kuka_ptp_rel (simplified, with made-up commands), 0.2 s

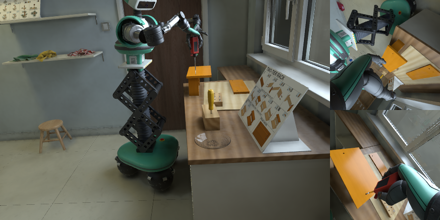R joints 87 54 -71 131 68 -77 47, 411 -74 1079, 0 0 -100, 87 50 0, 35, tips 16 23 124, 22 73 126, 4 73 125, -12 73 121, -27 68 109. L joints 53 82 -40 92 -49 90 0, 458 345 1090, 61 -65 -44, 76 35 54, 88, tips 15 5 124, 24 -98 125, 6 -98 125, -10 -40 66, -21 -39 60. Torso joints 295. Base. Camera 503 -1766 1291, -18 92 -36, 98 16 -9

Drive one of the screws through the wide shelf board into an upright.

R: PTP_REL {A1 -0.30, A2 0.02, A3 -0.21, A4 0.05, A5 -0.42, A6 0.22, A7 0.06}
R: GRIP(20.0)
L: GRIP(87.9)
